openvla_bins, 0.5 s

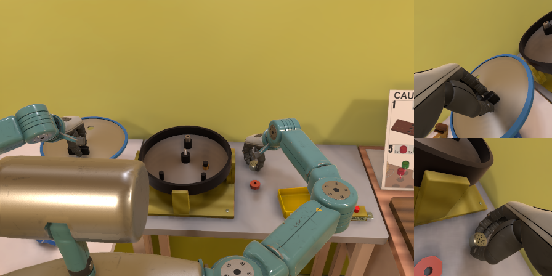R 148 81 1275, 1 78 62, -45 -55 70, 23, tips 14 27 124, 24 65 125, 6 65 125. L -338 30 1076, 2 69 72, -6 72 -69, 8, tips 15 -37 125, 21 -60 127, 4 -60 126. Base. Camera 861, -1 -78 -62

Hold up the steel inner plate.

128 128 128 128 131 130 75 126 109 133 129 138 130 128 139 131 128 128 128 128 128 128 0 128 128 128 128 128 128 128 128 128 128 128 128
